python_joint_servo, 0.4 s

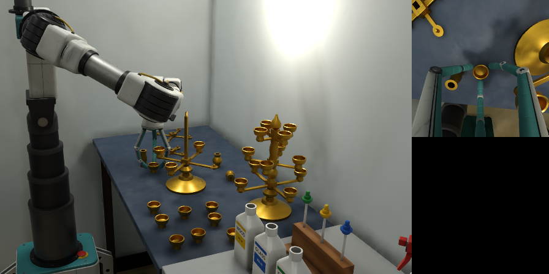R joints 62 44 -86 115 -116 84 1, 369 -105 31, 0 0 -100, -34 -94 0, 45, tips 0 -28 199, 26 15 199, -26 15 199. Torso joints 372. Base. Camera -6 -1597 719, 34 87 -35, 93 -35 2
arm.servo_j([1.089, 0.768, -1.507, 2.001, -2.028, 1.465, 0.018])
arm.gripper.move(0.045)
arm.move_thumb(0.000, -0.028, 0.199)
arm.move_index(0.026, 0.015, 0.199)
arm.move_middle(-0.026, 0.015, 0.199)
torso.move(0.372)
base.move(0.000, 0.000, 0.000)

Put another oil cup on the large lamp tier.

arm.servo_j([1.085, 0.768, -1.509, 1.998, -2.034, 1.461, 0.017])
arm.gripper.move(0.034)
arm.move_thumb(0.000, -0.025, 0.199)
arm.move_index(0.019, 0.011, 0.198)
arm.move_middle(-0.019, 0.011, 0.198)
